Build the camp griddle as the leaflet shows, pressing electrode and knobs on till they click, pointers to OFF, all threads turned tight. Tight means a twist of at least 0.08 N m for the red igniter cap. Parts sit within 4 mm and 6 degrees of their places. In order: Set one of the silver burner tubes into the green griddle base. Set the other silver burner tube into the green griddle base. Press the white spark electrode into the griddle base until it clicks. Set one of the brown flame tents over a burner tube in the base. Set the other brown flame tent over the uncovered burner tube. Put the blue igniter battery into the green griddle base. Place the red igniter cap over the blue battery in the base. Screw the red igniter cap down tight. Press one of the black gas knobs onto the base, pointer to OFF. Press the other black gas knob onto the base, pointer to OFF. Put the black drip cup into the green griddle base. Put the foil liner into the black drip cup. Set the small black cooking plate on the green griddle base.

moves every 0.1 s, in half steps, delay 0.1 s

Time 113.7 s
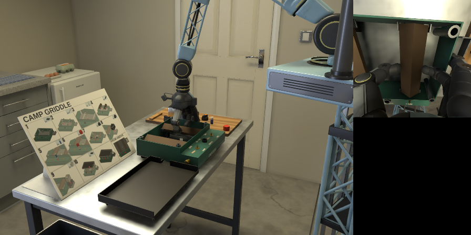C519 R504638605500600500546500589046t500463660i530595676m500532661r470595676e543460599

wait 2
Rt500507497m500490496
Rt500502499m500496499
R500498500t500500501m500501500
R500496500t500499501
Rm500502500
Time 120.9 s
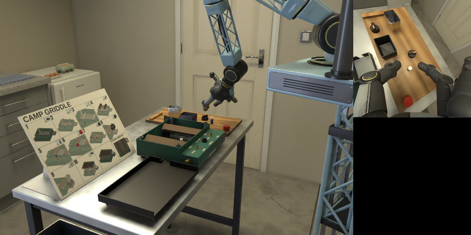C519 R543625654473574562583485554040t500461676i530625657m500524678r470624657e533466581

R501508502t500512500
Rt500503499i500499501m500494498r500499501
Rt500501500i500500499m500499500r500501500
Rt500503500i500500499
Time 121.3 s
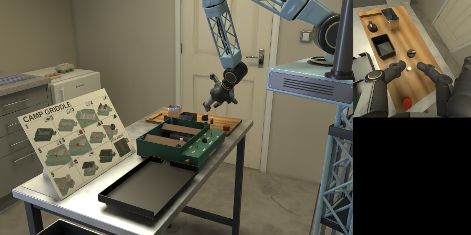C519 R543627654473574562583484554026t500472676i530624657m500521678r470624657e532468581

Rt500505499i500499500m500497499r500499501
R500502500t500501500i500501499m500502500r500499500
R501508502t500501500i500501500m500500499
R501518502t500501500i500500501m500503501r500502498
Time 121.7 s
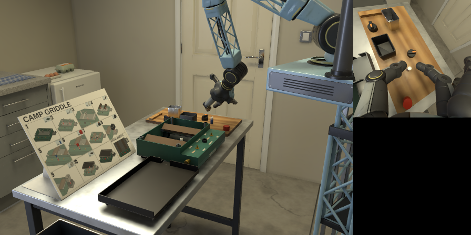C519 R543627654473574562583484554023t500474676i530624657m500520677r470622659e532468581

R501534502i500500501r500503497
R501548502r500503497e473556505
R501550502r500505496e472560503
R500542500r500503497e479550503
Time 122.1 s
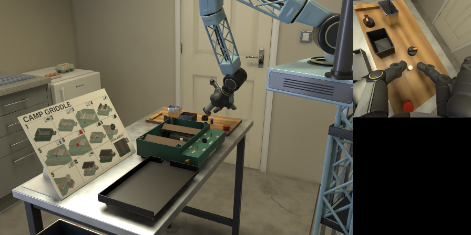C519 R543635655473574562583484554024t500475676i530624658m500522678r470620661e528476583

R502528499i500501499e488532507
R502518499r500505496e494520506
Rr500505496e498508504
R500502500i500502498
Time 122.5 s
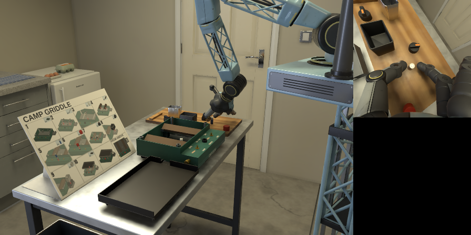C519 R543641654473573562583484554024t500475676i530623659m500522678r470621661e525483584

hold
hold
Rt500501500i500502498m500498500
Rt500505500m500495500
hold
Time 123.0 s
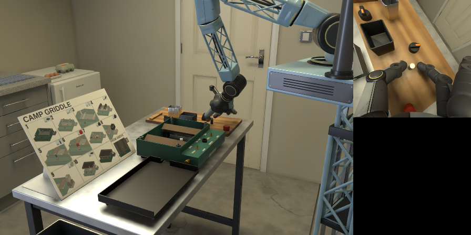C519 R543641654473574562583484554023t500475676i530622659m500522678r470625657e525484584

Rt500505500m500495500
Rt500505500m500496500
Rt500501500m500498499
Rt500504499i500501499m500493498r500498502
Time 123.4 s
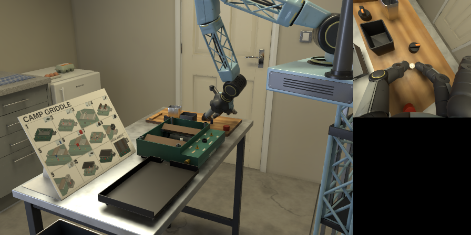C519 R543641655473574562583484554013t500481676i530622659m500517678r470625657e525484584

Rt500506498i500497502m500489496r500494505
R500498500t500507497i500493506m500489496r500493506
R500492500t500508497i500492506m500490496r500492506
R500482500i500494504r500492506
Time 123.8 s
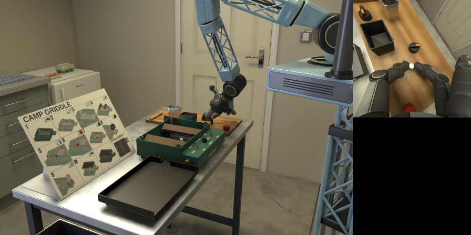C519 R543641654473574562583484554009t500481675i530615665m500514677r470619662e525483584

R497464495i500495503r500492506
R491446489i500493504r500492505
R477434474i500492505r500492505
R464428456i500492505r500492505e529422420
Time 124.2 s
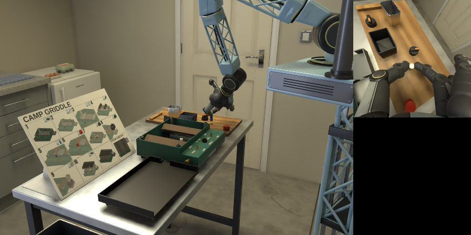C519 R542632653473574562583485554009t500482675i530608670m500514677r470609669e528475582

R453432433i500493504r500492505e528430390
R448442412502502499500r500492504e531438384
R448458401e535444414
R452472393i500498501e537448452
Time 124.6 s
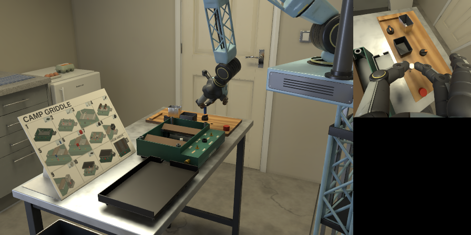C519 R531618637474573563583484554009t500482675i530600674m500514677r470600674e534459562

R464482389i500498501r500496502e531462451
R475486384
R484492379
R493498379
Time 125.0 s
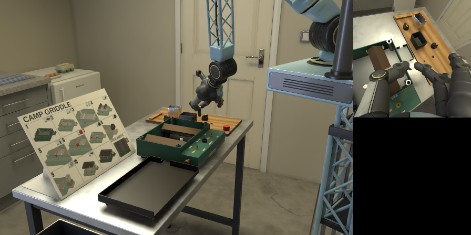C519 R524614613474573563583484553009t500482675i530598675m500514677r470596676e541451548

R503504380
R509508383
R514514387e520512409
R517518399e517516420
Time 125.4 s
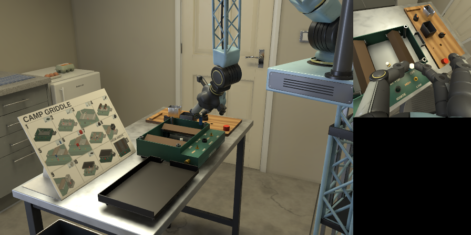C519 R524615587474573563583484553009t500482675i530598675m500514677r470595677e545450527

R517522423e509520441
R512524446
R506522471
R502518487
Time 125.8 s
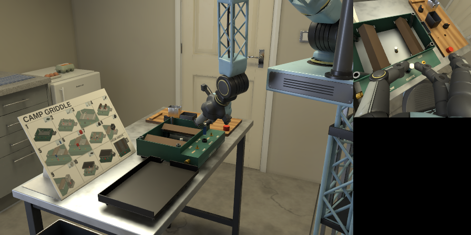C519 R527620571474573563583484553009t500482675i530598675m500514677r470595677e547454513

hold
hold
hold
hold
